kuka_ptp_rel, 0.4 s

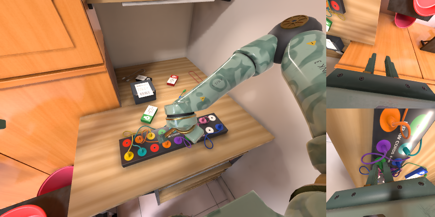R joints 117 33 -126 132 -136 102 -43, 391 -217 54, 16 -37 -91, 93 36 2, 16. L joints 109 68 -70 135 122 -116 104, 452 274 266, 50 0 -87, 0 100 0, 26. Torso joints 251. Base. Head -20 47. Camera 179 -27 485, 64 -24 -73, -34 -94 0

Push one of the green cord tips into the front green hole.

R: PTP_REL {A1 -0.47, A2 6.16, A3 2.71, A4 -0.30, A5 4.26, A6 -4.11, A7 -2.69}
L: PTP_REL {A1 -0.04, A2 0.03, A3 0.01, A4 -0.03, A5 -0.04, A6 0.04, A7 -0.08}
